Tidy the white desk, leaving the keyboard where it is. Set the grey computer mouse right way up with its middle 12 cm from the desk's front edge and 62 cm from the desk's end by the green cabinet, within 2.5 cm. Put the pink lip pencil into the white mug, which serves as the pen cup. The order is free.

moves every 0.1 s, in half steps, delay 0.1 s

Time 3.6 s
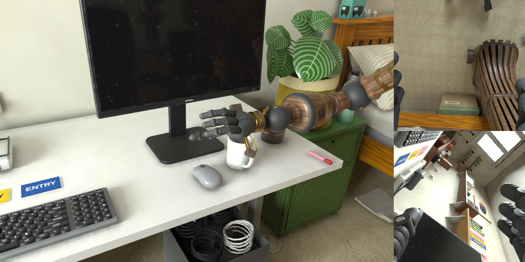C527 R504595432405502470521432430090t500445645i523553647m500553647r477553647e632594494 L674563287500600500453500588126t500576645i523426647m500426647r477426647e754480270

R492504524502534487500
R492504520500534483500
R495506515502530480500
R498508511500528477500
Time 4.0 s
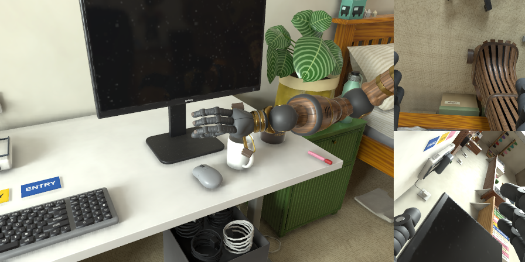C527 R502597436401513490498431427090t500445645i523553647m500553647r477553647e631598488 L674563287500600500453500588126t500576645i523426647m500426647r477426647e754480270

R498508507499524473500
R498508501500522470500
R499508498499520468500
R501508496499516466500
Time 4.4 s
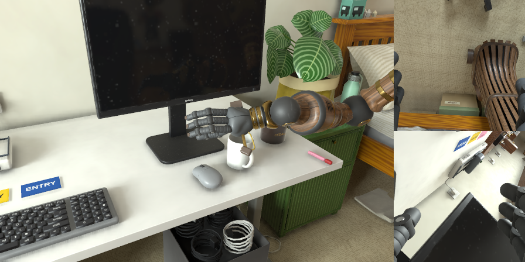C527 R502599437406534507471434430090t500445645i523553647m500553647r477553647e626600478 L674563287500600500453500588126t500576645i523426647m500426647r477426647e754480270

R502508493497514467500
R502508493496512465500
R504508492498510465500
R506506492498508465500
